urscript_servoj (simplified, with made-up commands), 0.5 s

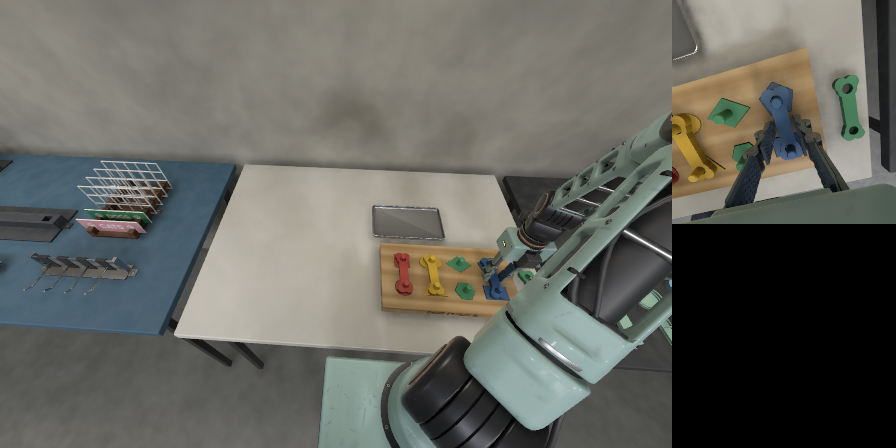R joints 46 43 9 112 -15 27 -26, 383 -283 59, 0 -1 -100, 1 -100 1, 34. Torso joints 362. Base. Camera -5 140 751, 61 4 -79, 7 -100 0
servoj([0.8041, 0.7479, 0.1607, 1.9480, -0.2579, 0.4637, -0.4593])
rq_move(192)
set_torso([0.362])
set_base([0.000, 0.000, 0.0000])

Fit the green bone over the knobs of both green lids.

servoj([0.8513, 0.7057, 0.1840, 1.9222, -0.2448, 0.5341, -0.5039])
